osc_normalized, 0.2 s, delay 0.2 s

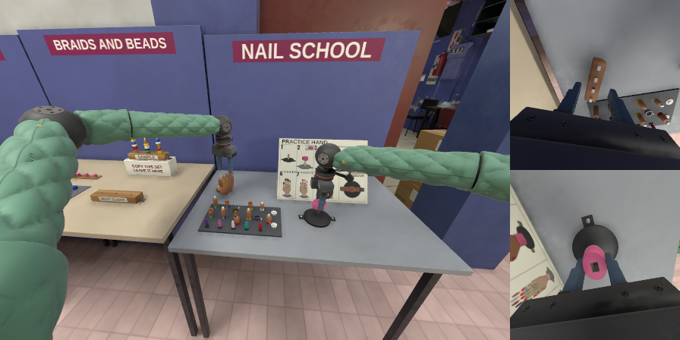R 800 3 75, 0 -1 -100, -97 -25 0, 37. L 843 451 136, 0 0 -100, -14 -99 0, 50. Camera 144 35 520, 84 32 -44, 35 -94 0

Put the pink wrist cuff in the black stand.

[-0.002, -0.007, -0.086, 0.000, 0.000, 0.000, 1.00, 0.000, 0.000, 0.000, 0.000, 0.000, 0.000, 0.10]
